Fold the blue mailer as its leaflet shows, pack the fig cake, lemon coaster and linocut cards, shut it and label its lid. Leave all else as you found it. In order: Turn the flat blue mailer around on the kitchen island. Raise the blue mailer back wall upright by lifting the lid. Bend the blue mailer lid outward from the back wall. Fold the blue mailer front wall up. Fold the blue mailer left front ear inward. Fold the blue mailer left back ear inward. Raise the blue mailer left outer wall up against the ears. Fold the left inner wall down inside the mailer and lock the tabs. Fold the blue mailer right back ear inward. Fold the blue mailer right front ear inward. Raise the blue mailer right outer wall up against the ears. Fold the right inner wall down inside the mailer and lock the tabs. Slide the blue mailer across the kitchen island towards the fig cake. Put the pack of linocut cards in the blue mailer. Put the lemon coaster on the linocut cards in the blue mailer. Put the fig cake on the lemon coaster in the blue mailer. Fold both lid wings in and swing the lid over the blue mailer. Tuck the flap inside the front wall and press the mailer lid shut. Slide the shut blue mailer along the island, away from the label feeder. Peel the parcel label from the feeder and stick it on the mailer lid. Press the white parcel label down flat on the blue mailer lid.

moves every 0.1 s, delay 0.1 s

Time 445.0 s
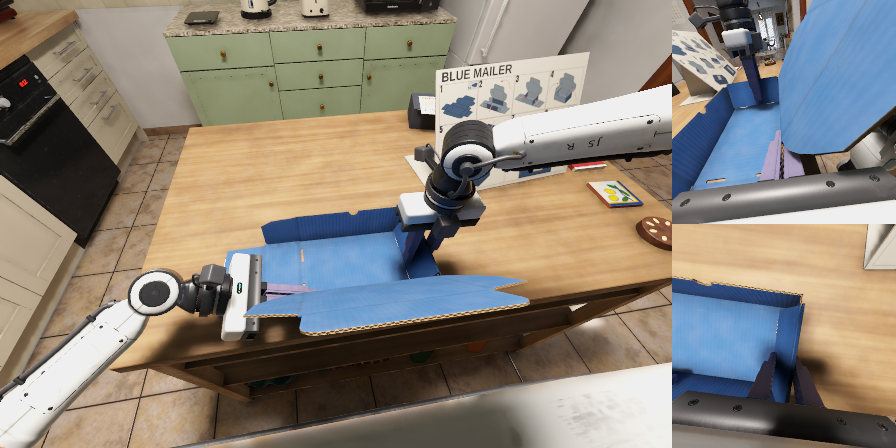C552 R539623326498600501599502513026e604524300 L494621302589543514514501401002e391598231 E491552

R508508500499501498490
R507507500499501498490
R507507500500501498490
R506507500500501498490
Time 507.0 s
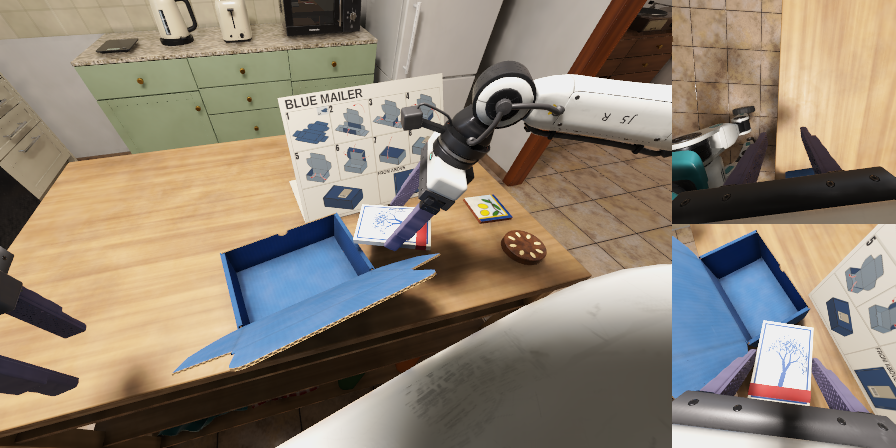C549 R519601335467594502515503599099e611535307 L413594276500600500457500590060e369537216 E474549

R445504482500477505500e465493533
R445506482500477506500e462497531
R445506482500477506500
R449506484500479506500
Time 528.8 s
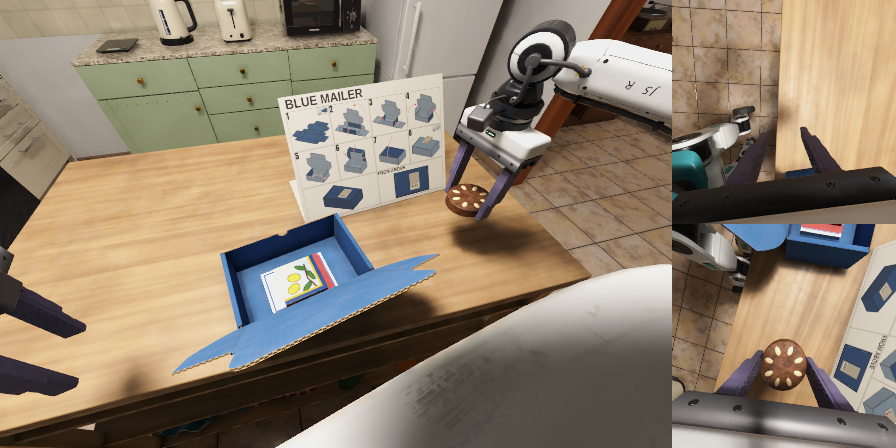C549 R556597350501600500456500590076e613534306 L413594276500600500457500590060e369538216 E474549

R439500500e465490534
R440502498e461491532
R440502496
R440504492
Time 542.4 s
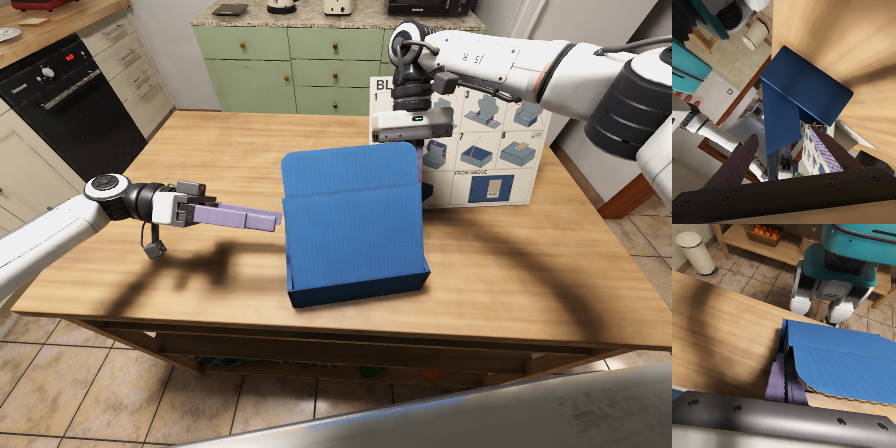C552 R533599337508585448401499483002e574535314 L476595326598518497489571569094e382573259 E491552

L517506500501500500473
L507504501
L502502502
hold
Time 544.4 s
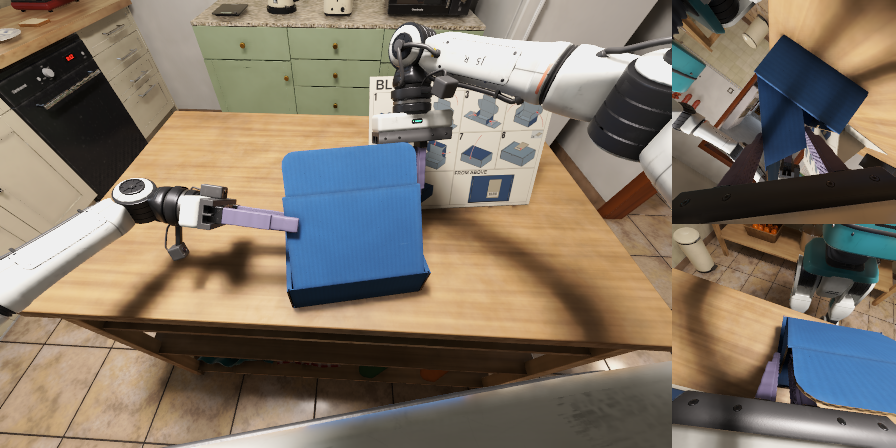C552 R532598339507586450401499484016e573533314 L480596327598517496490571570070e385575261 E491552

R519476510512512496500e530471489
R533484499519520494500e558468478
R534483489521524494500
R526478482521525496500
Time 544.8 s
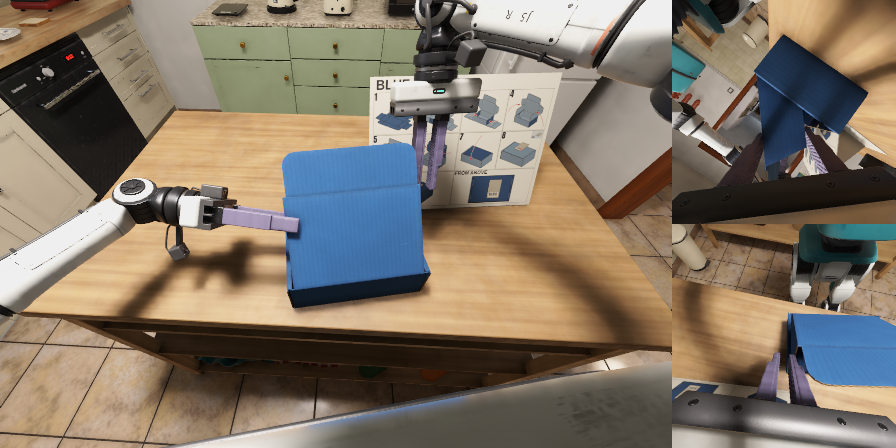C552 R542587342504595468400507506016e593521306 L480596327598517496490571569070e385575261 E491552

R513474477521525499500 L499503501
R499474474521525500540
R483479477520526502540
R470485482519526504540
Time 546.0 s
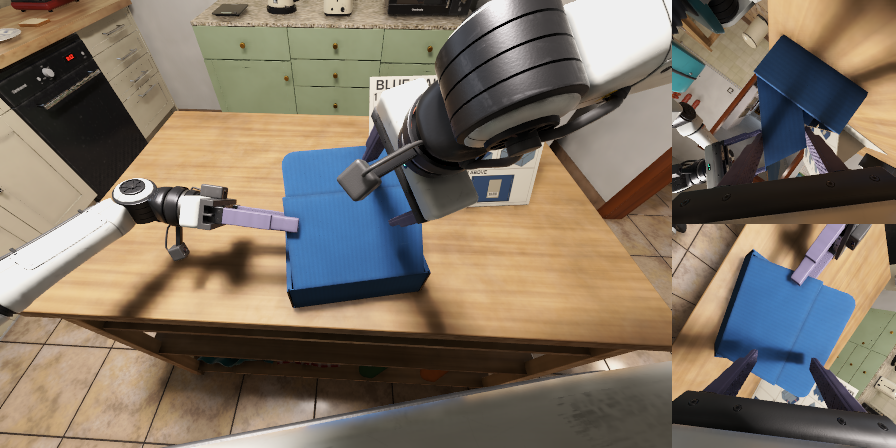C552 R511577329491579560471440575096e586507304 L480596327598517496490571570070e385575261 E491552

R481512510509510511500
R494511511500503503500
R500510509489500499500
R500509507482500498495e512500496
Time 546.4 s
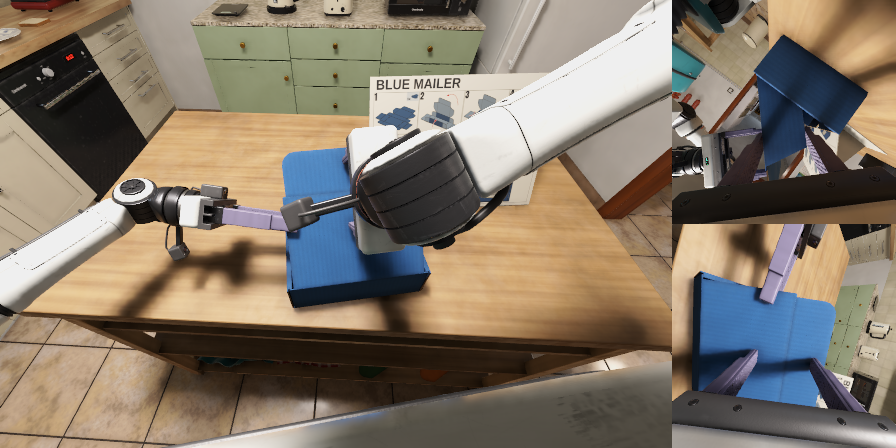C552 R504582333490573567489432572096e580511308 L480596327598517497490571569070e385575261 E491552

R500509506479500497500
R500510504478500497489 L499500500501500501500
R501512501478500497500
R501514498478500497490
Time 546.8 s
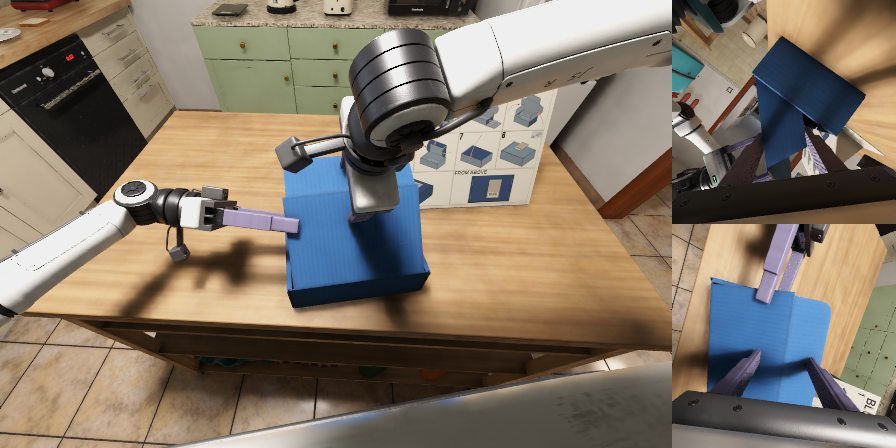C552 R503585335493590542486457589085e582512308 L480597327598517497490572569070e385576260 E491552

R502513496477500497500
R502512496478500497488
R502511495479500496500
R502511494480500496486
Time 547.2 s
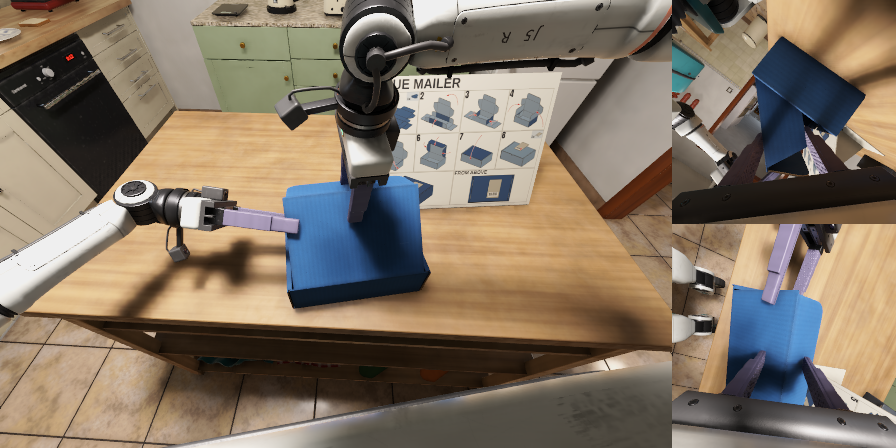C552 R504589333498599512485488598064e577517310 L480597327598518497490572569070e385575261 E491552

R502510491480500497500
R502509494483500498497
R501507495490500499500
hold
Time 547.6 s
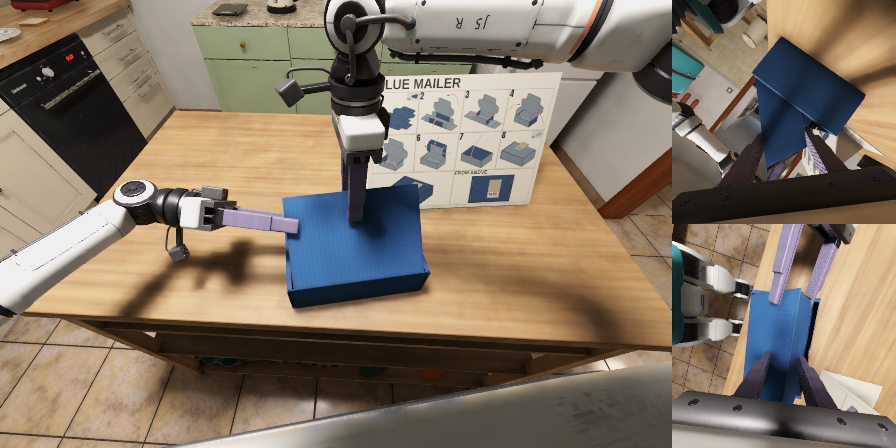C552 R504591331502599485485515598049e572521313 L480597327598518497489572569070e385575260 E491552

hold
L500499501501500501520
hold
hold
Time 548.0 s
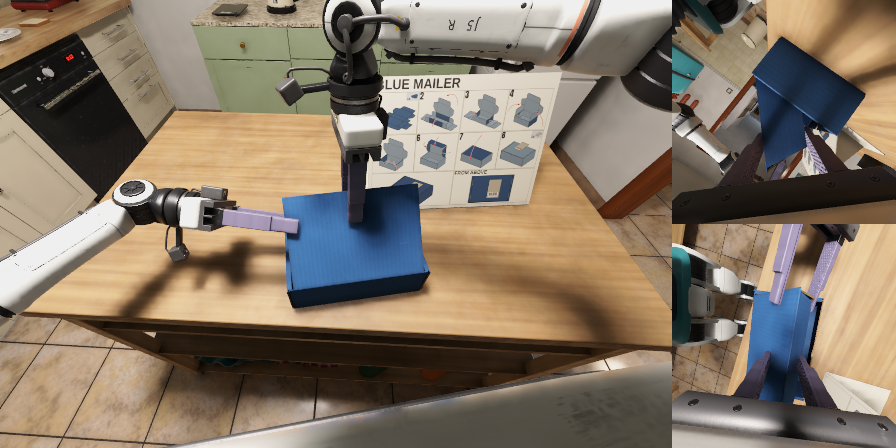C552 R504591331502599485485515598049e572521313 L480597327598518497489571569070e385575260 E491552

hold
hold
hold
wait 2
L496500500
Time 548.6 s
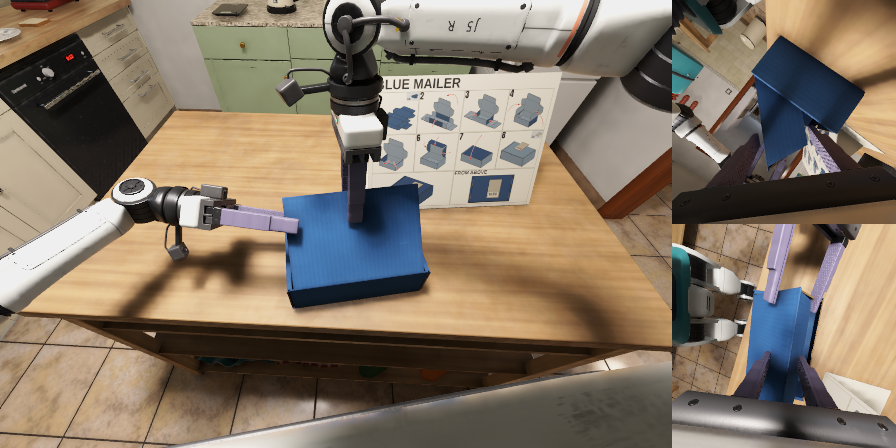C552 R504592331502599485485515598049e572521313 L480597327598519497489571570090e385575261 E491552

L485497500
L475495501
L472495501
R501505499497500499500 L475496499500500502500
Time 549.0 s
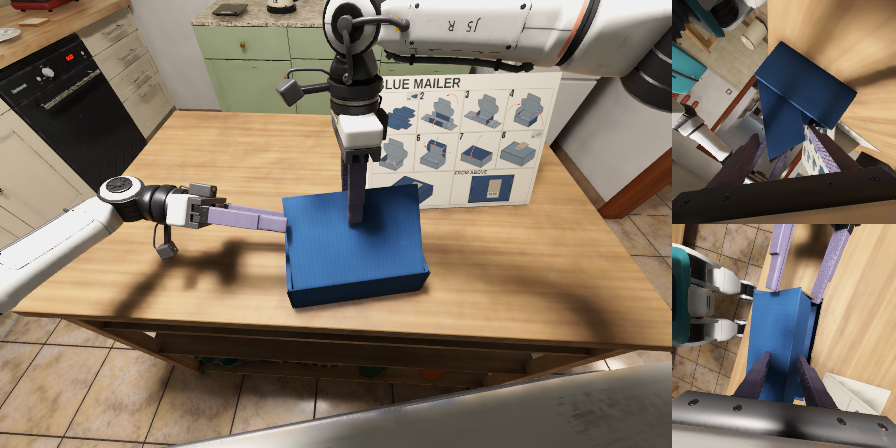C552 R504592331502599485485515598049e572521313 L473595327598519497489571570090e382573258 E491552

R500511503490500498500 L485497495499500509500
R500517507484500497500 L492498490498500517500e483473495
R499520507482500497500 L494499486498499525500
R500520506482500498500 L493499483498499530500
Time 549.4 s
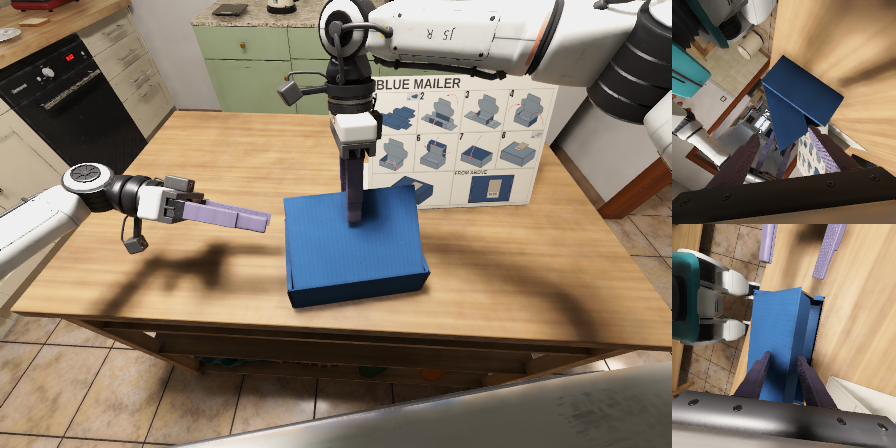C552 R504596333505595469486532594049e562528315 L466594324593537497475569568090e375563256 E491552

R500517504485500498500 L493499482498499531500
R500514502489500498500 L492499482498498531480
R500511501492500499500 L492498482498497531500
R500509501495500500505 L492498482498497531500
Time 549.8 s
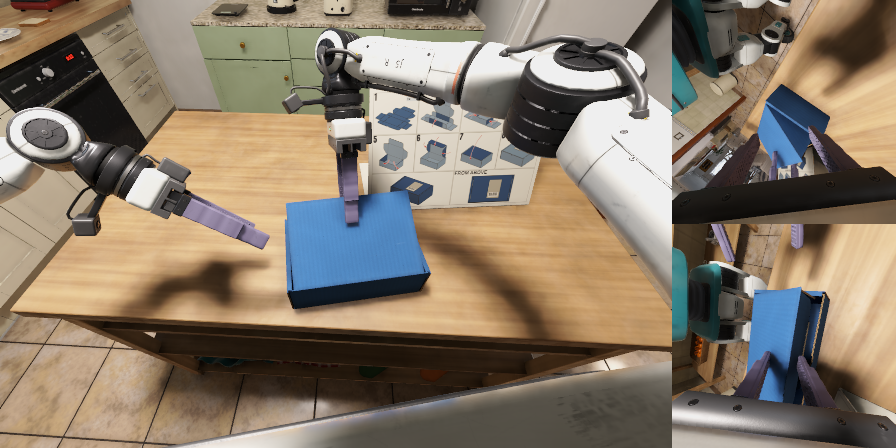C552 R504602335508586449487551585049e548537315 L463594316566575498444551566090e373548259 E491552

R499505503503500501500 L492499482499497531500e515470526
R499501506510500502500 L492499482499497530500e519470529
R499498507514500502500 L493499484499497528500
R499498507514500502507 L494499486500497524500
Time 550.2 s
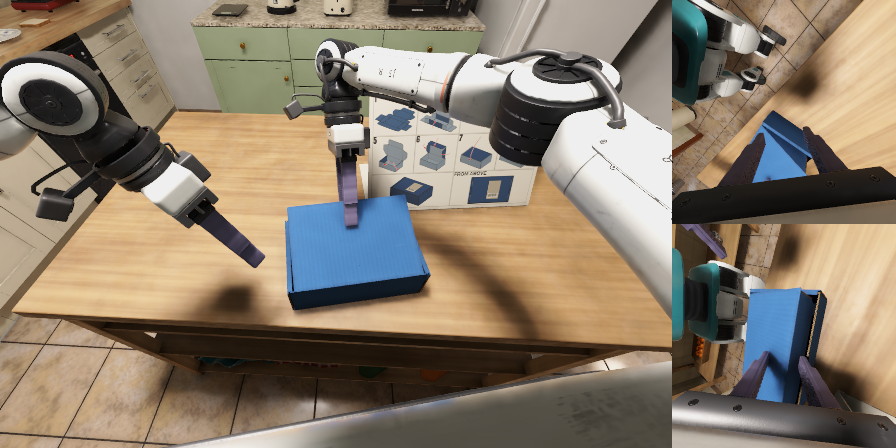C552 R503604337507589455487545588055e554534316 L459593308525597499424520562070e381536271 E491552

R499498507513500503500 L495498490501497518500
R499499505513500503500e521485499 L496499493500498513500
R499499506514500502500
R499500506513500502500
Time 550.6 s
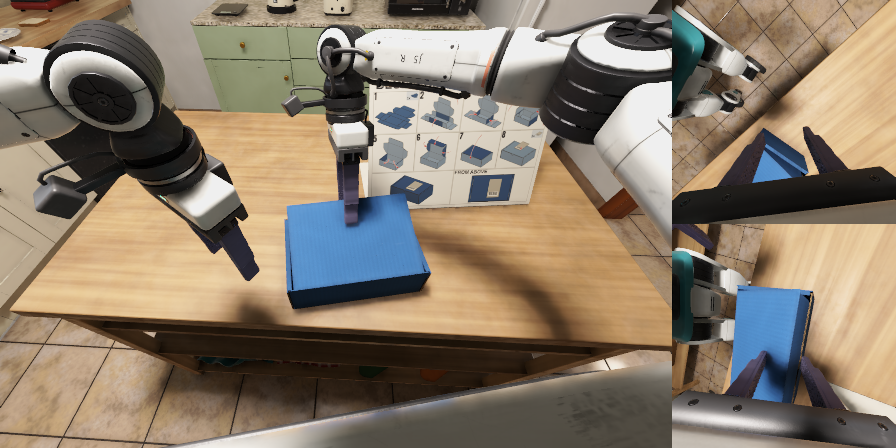C552 R503603339504597475485526596062e563528315 L457592304500600500419500559070e387531278 E491552

R499500505512500502500
R499500505512500502500 L500501500500500500500
R499501505511500502500
R500501504510500502500
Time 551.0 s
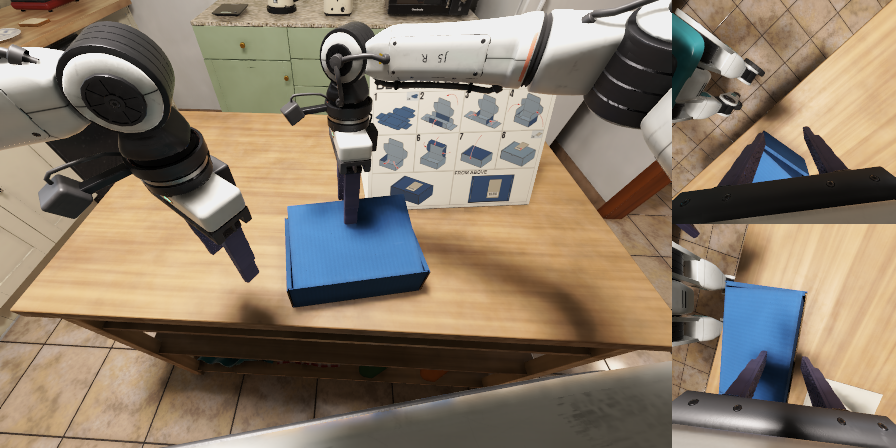C552 R502602341501600493485507599062e569524314 L457592304500600500419500559070e387531278 E491552

R500501503
R500501502
hold
hold
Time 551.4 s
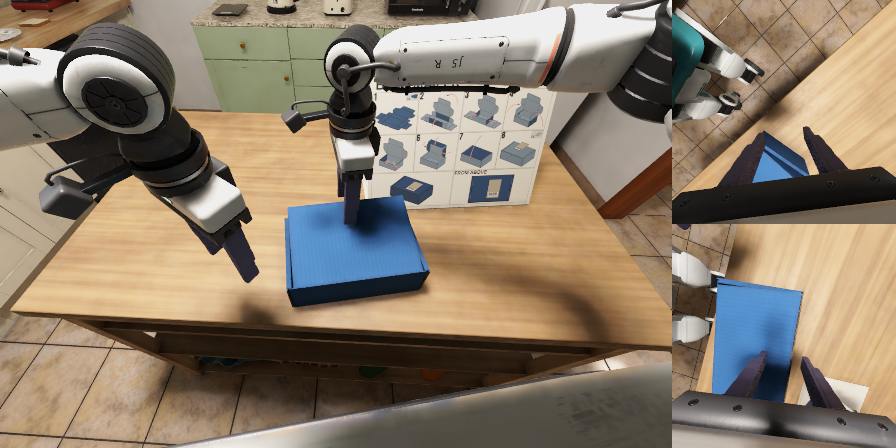C552 R502602342500600499485500599062e571524313 L457592304500600500419500559070e387531278 E491552

R500507504
R500513506
R500515506
R500514505
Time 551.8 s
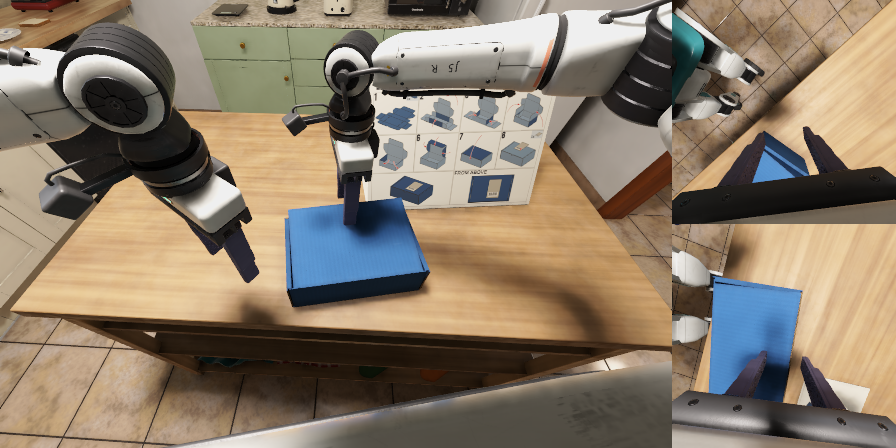C552 R502606343500600499485501599062e570526314 L457592304500600500419500559070e388531278 E491552

R499513503501500500500
R500512502
R500508501 L500500500
R500500501
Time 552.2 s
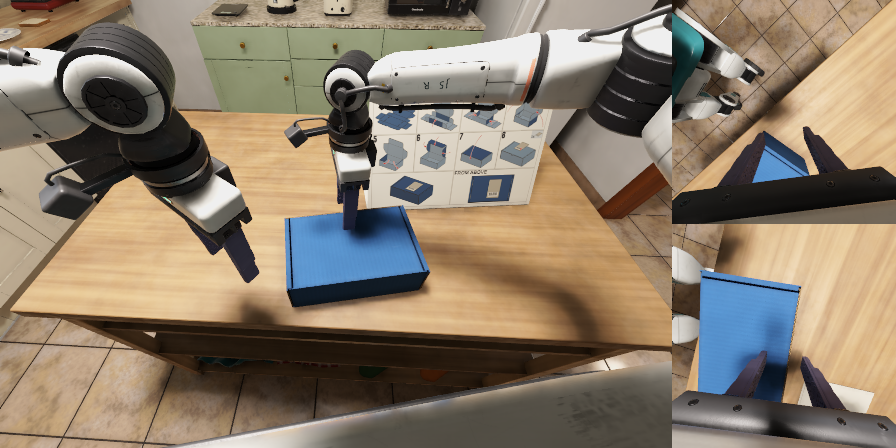C552 R502611344500600500485500599062e570528314 L457592304500600500419500559070e387531277 E491552

R500480501
R500463501
R500471499
R500490499
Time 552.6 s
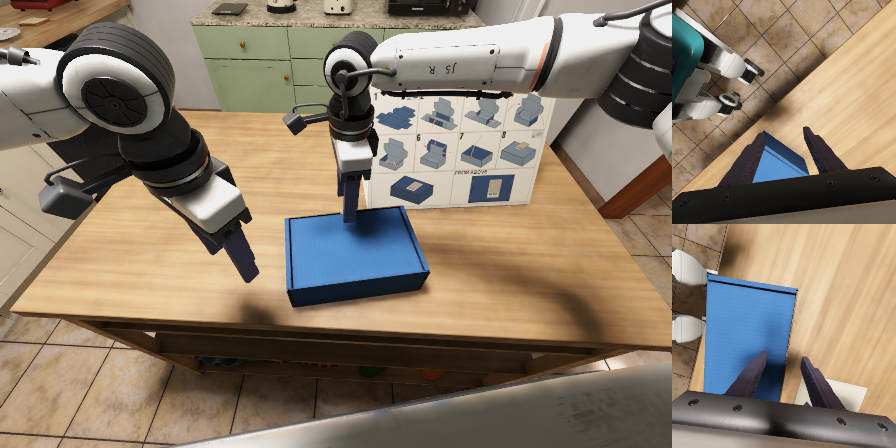C552 R502601344500600500485500599062e571523313 L457592304500600500419500559070e387531277 E491552

hold
hold
R509498500500492500508 L515505498
R519496502500483500500 L530511497
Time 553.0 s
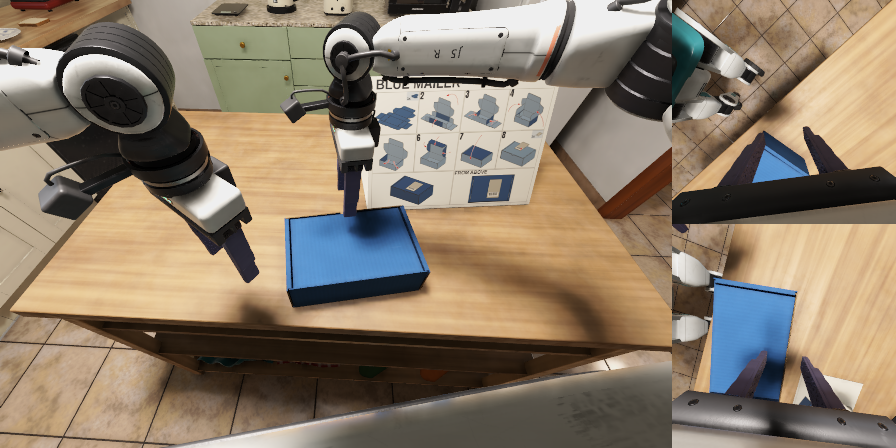C552 R503600344500600500483500599062e572523313 L458593304500600500419500559070e389531279 E491552

R528495504500475500500 L538523497500501500500
R534495505500471500500e527496492 L539534497
R535497504500469500500e528498491 L530541498
R535501504500469499500 L518542499
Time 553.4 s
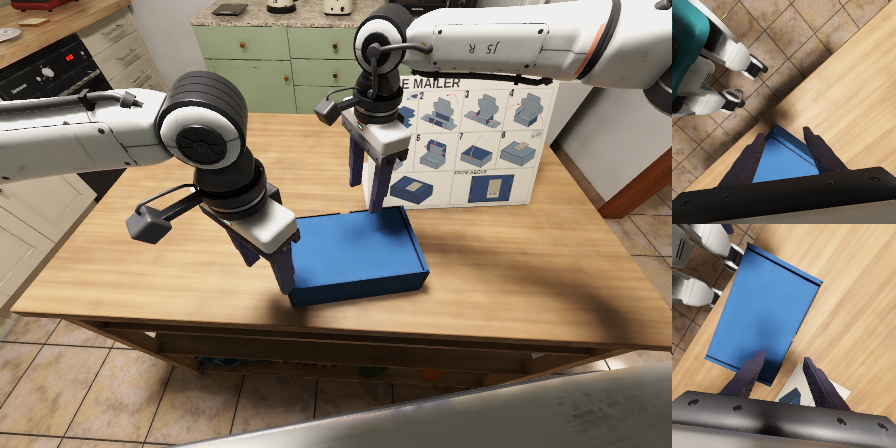C552 R515598346499600500447499585070e583523310 L474605303500600500420500560070e402538288 E491552

R533508504500474499500 L508536499
R530516504499480500500 L503526499
R523525503499489500500 L501513500
R514531502
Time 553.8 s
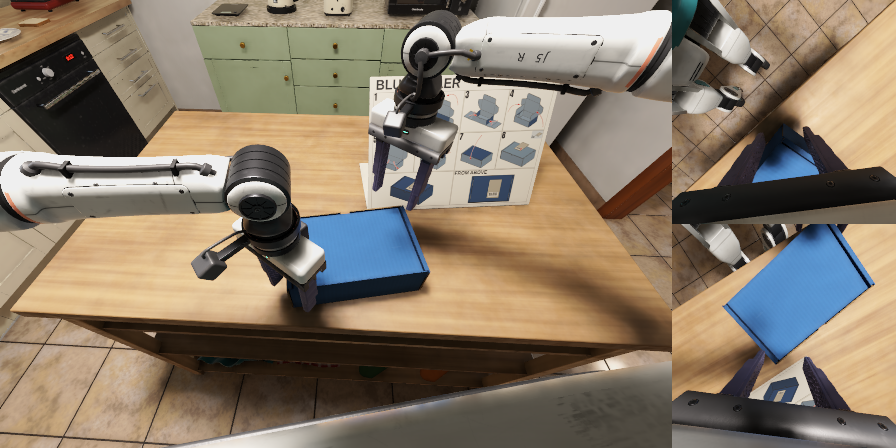C552 R529603348499600500421500561070e593527307 L478619302500600500420500560070e404544289 E491552

R506532501 L499500500
R502529500
R501522500501500500500
R500516500
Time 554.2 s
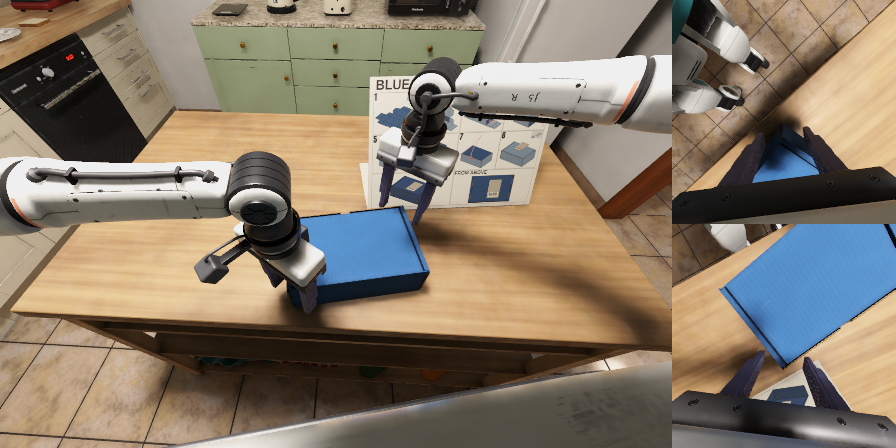C552 R532616348500600499420500560070e593533307 L478619303500600500420500560070e404544288 E491552

R500508500 L500500500
R500502500
R500500500
hold
R499500500500500500494 L499500500500500500494
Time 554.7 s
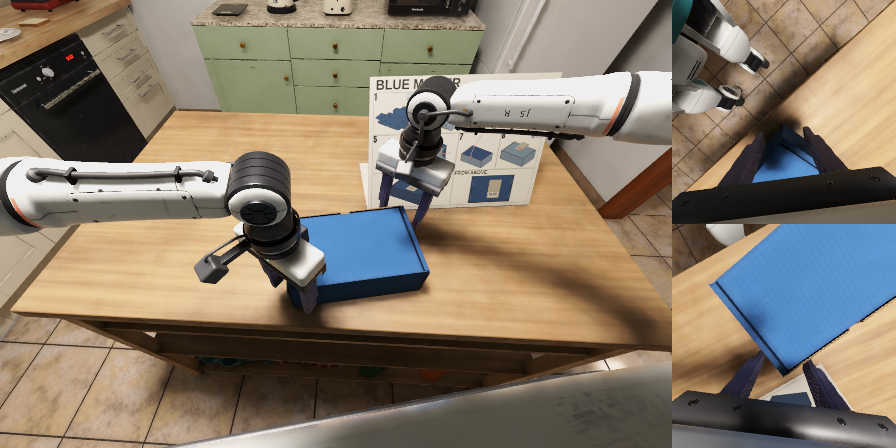C552 R532619348500600500420500560070e593534307 L478619303500600500420500560070e404544289 E491552

R494500498500502500500 L491500502500502500500
R488500496500503500500 L482500503500504500500
R480500495500504500500 L474500504500505500500
R474500495500505500500 L467500506500505500500e474495484
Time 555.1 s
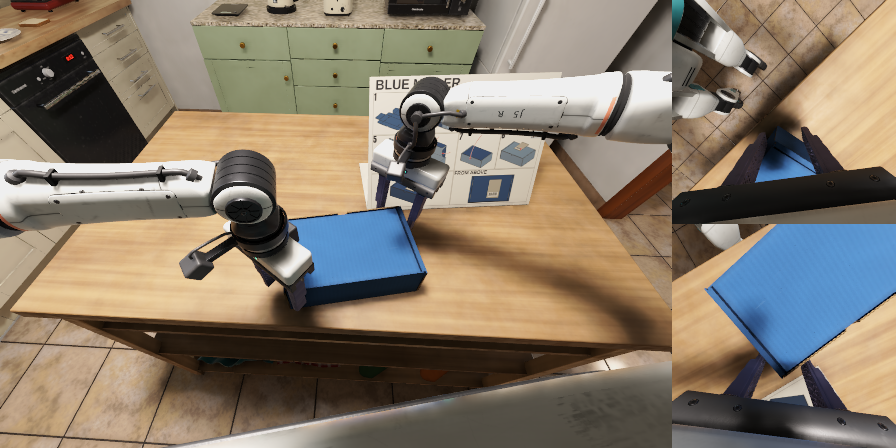C552 R527619347500600500422500563064e590534309 L470619304500600500423500564064e398544285 E491552

R468500494500507500500 L459500508500506500500e469493479
R463500493500508500500e472497510 L454500509500507500500e468495475
R461500492500508500500 L452500509500508500500e468496472
R461499493500508500500 L452500509500508500500e472497472
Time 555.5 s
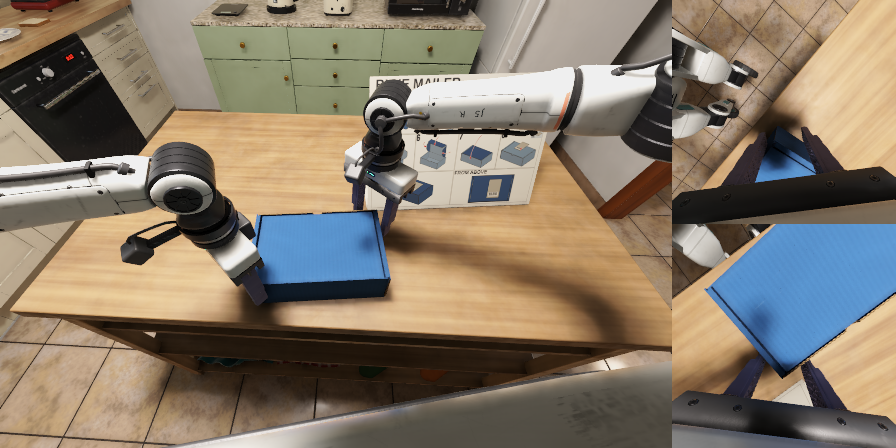C552 R512619344500600500430500571064e578533313 L451619307501600500430501571064e384542274 E491552

R461499493500508501500 L452500509500507501500e477496474
R461500493500507501500 L453500510500507501500
R460500492500507500500 L453501510500508501500
R460500492500508500500 L453501509500508500500
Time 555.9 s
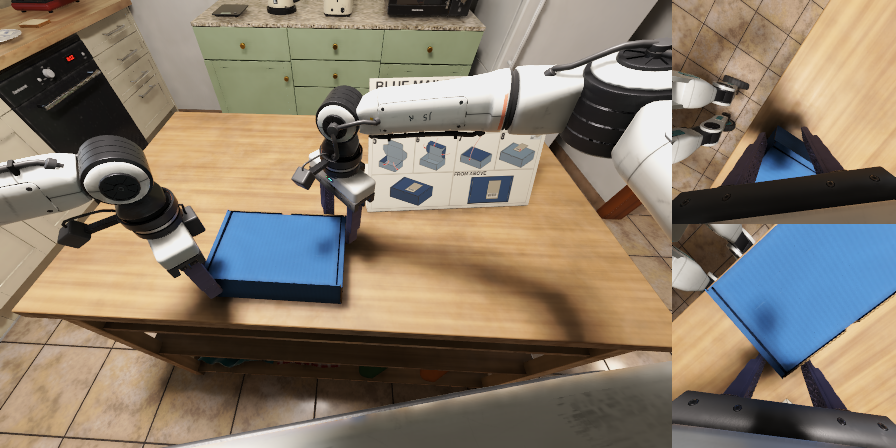C552 R495620340501600500439500579064e563535316 L430620311500600499439500579064e374541262 E491552

R459500492500508501500 L453500510501508500500
R460500492500508501500 L453500510501507501500
R460500492500508500500 L454500510500507501500
R460500492501508500500 L454500510500508500500
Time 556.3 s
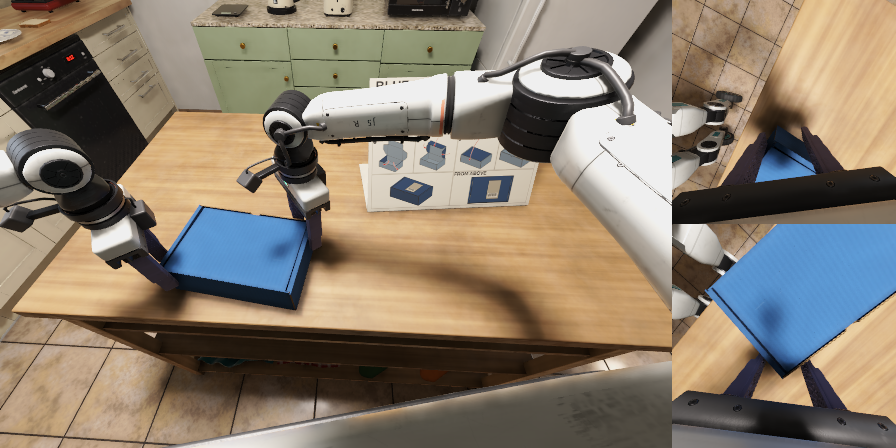C552 R477620337500600499449501586064e547536315 L409620315500600500448500586064e369541253 E491552

R459500492501507501500 L454500511500508500500
R459500492500507501500 L456500510501508501500
R463500493500507500500 L461500509501507501500e497497494
R469500494501506500500 L467500508500505500500e499497498
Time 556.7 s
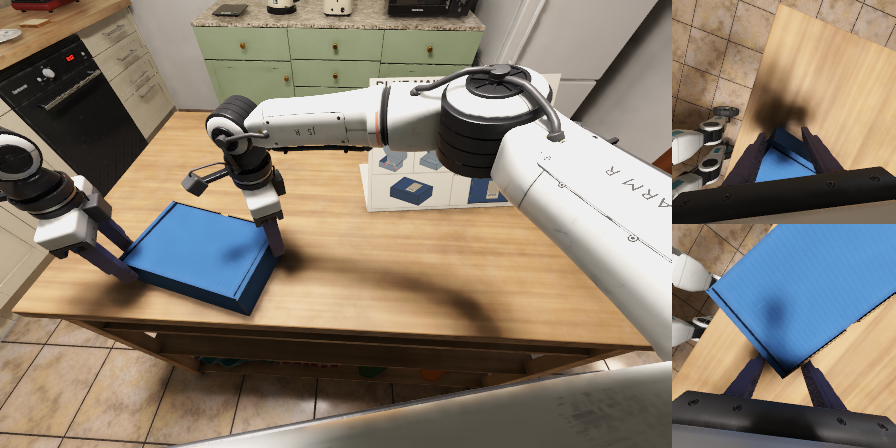C552 R460619333501600499459501591064e529538310 L390619320500600500459500591064e367540249 E491552

R477500495501504501500 L475499506500504500500e499498498
R484499497500503501520 L483498504501503501520
R492493499 L491493502
R497484500 L497484501
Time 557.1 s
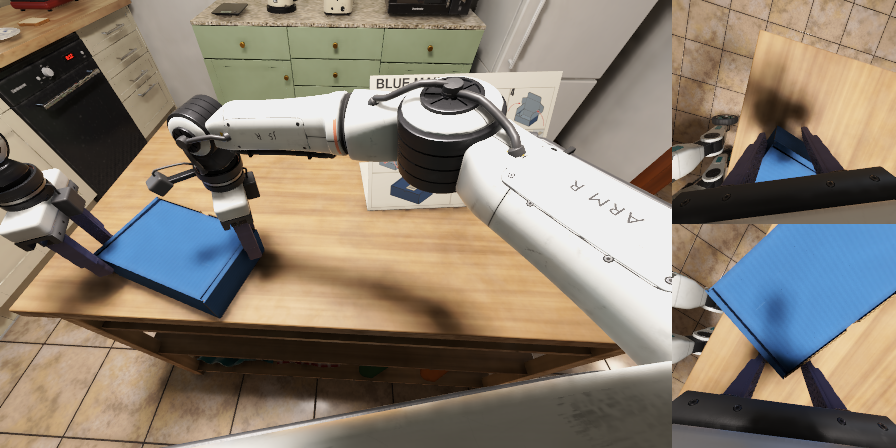C552 R452618331500600500463500593064e522538307 L382617321500600500463500593064e367538248 E491552

R500470500 L501471500
R501461500 L501462500
R501465500 L500465500
R500475500 L500475500499500500500
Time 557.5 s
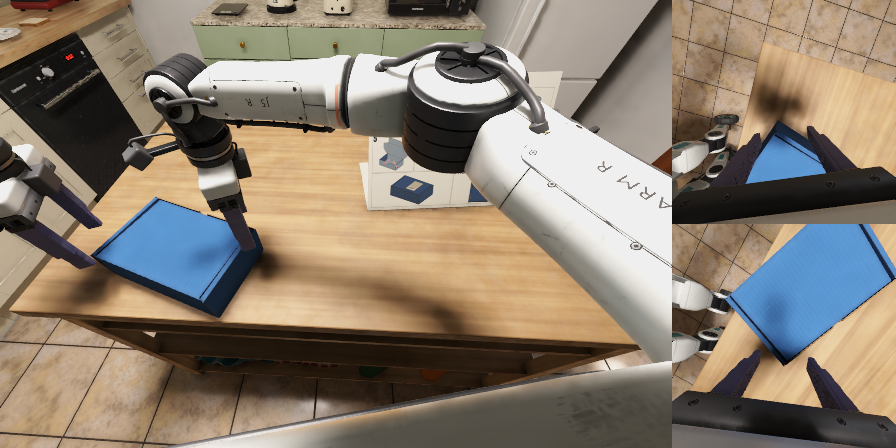C552 R452603331500600500463500593084e523531307 L382603322500600501463499593084e366535248 E491552

R500487501 L500487500
hold
hold
hold
B500500502
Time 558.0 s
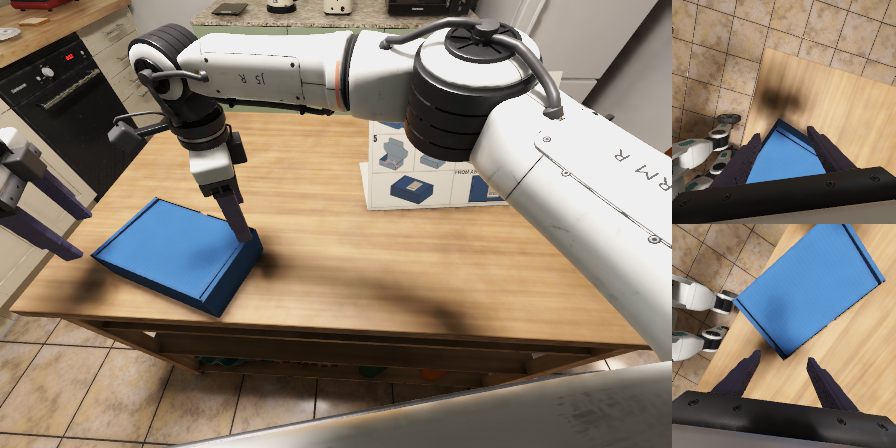C552 R452600331500600500463500593084e523529307 L382599321500600500463500593084e367534248 E491552

B500500509
B500500518
B500500528
R499500499 L499500499 B500500537
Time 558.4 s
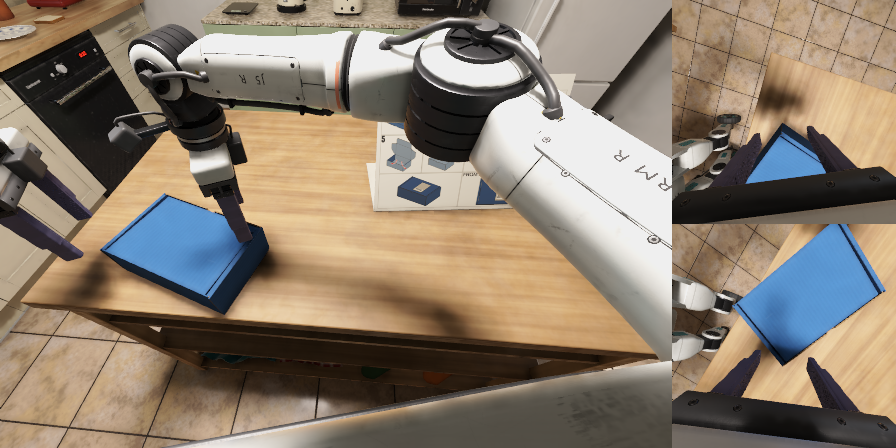C552 R452600331500600500463500593084e523529307 L382600321500600500463500593084e367534248 E491552

B500500546
B500500554
R499500500 B500500560
L499500499 B500500566
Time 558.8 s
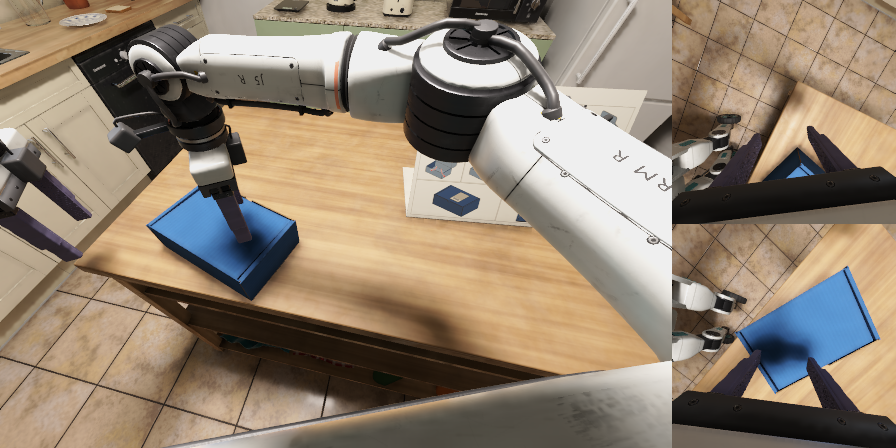C552 R452600331500600500463500593084e523529307 L382600321500600500463500593084e366534248 E491552

B500500571
B500500575
B500500577
B500500579
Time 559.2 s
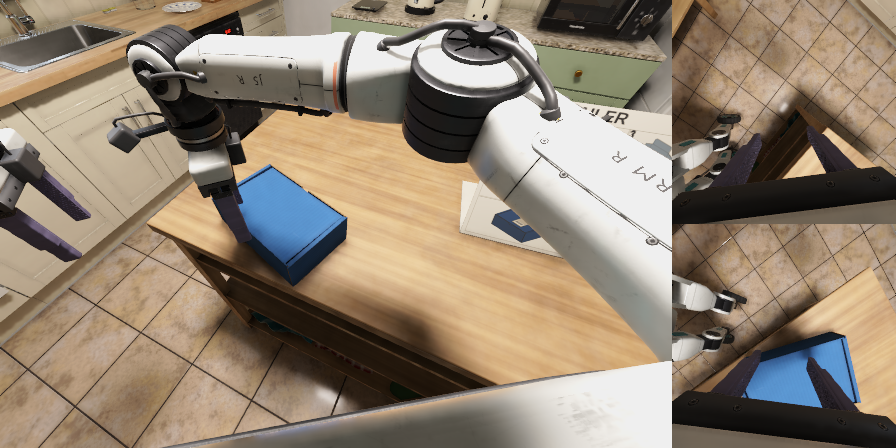C552 R452600331500600500463500593084e523529307 L381600321500600500463500593084e366534247 E491552

B500500579
B500500578
B500500576
B500500573
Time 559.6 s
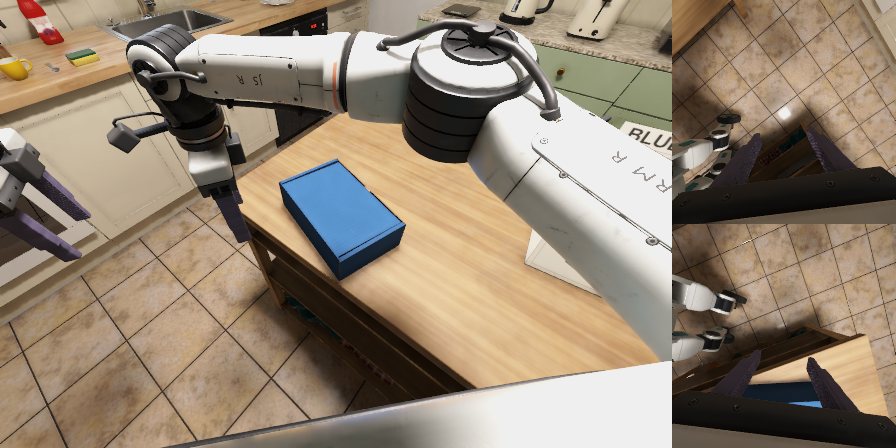C552 R452600331500600500463500593084e523529307 L381600321500600500463500593084e366534247 E491552

B500500568
B500500562
B500500556
B500500549
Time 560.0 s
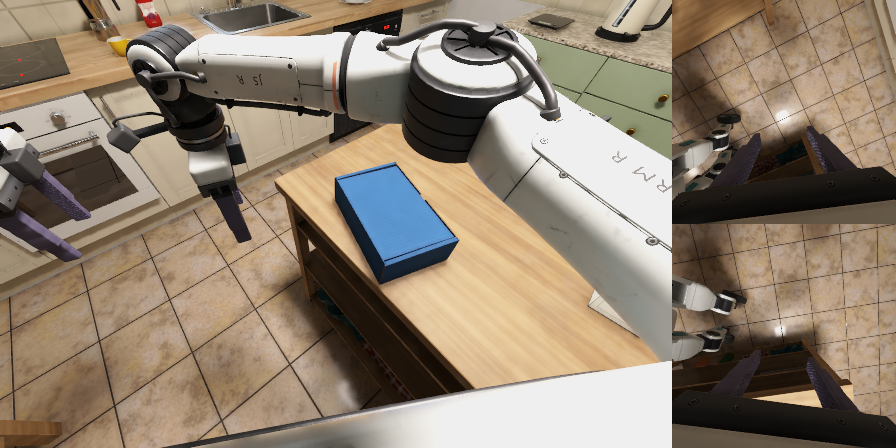C552 R452600331500600500463500593084e523529307 L381600321500600500463500593084e366534247 E491552

L501500501 B500500541
B500500532
R501500500 B500500523
B500500513
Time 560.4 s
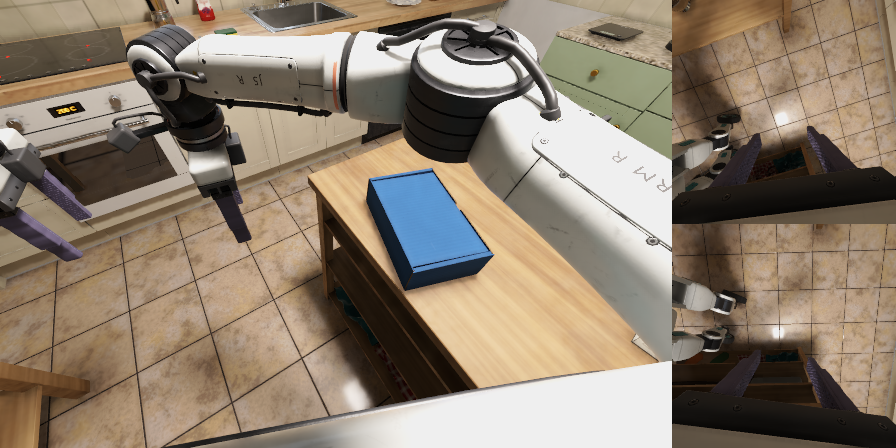C552 R452600331500600500463500593084e523529307 L382600321500600500463500593084e367534248 E491552

R501500501 L501500501
hold
hold
hold
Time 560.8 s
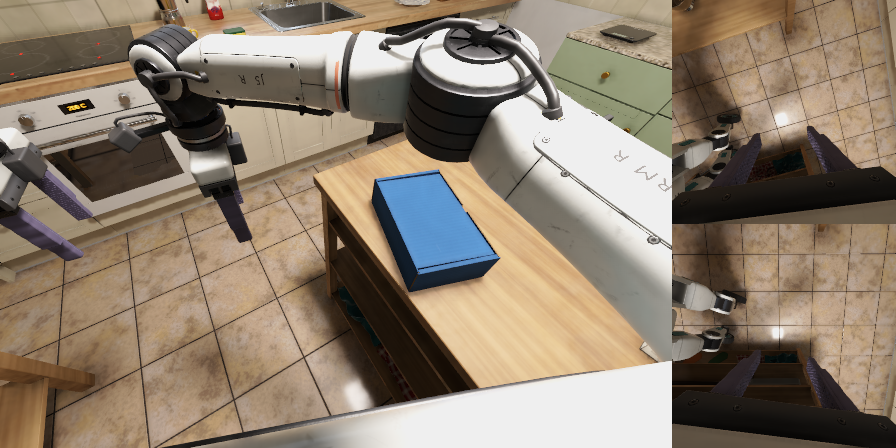C552 R452600332500600500463500593084e523529307 L382600322500600500463500593084e367534248 E491552

hold
E496499
E476497
E447494
E420491
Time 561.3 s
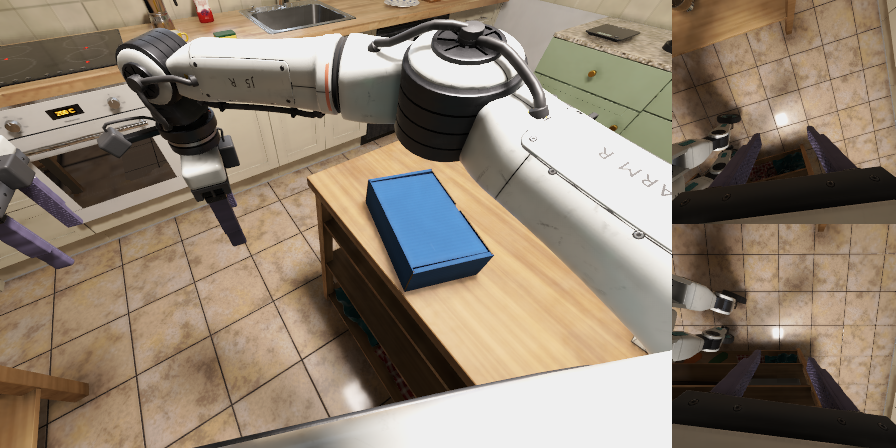C551 R444600327500600500455500589084e517529309 L374600311500600500455500589084e366534236 E486551

E411490
E424491
hold
hold
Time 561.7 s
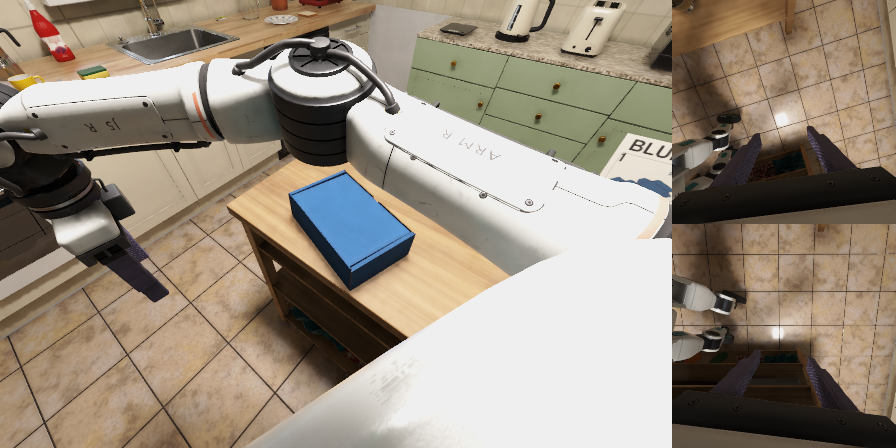C549 R416601304500600500428500570084e491530311 L356600266500600500428500569084e372535193 E467549

hold
hold
hold
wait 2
R490500487492495511460
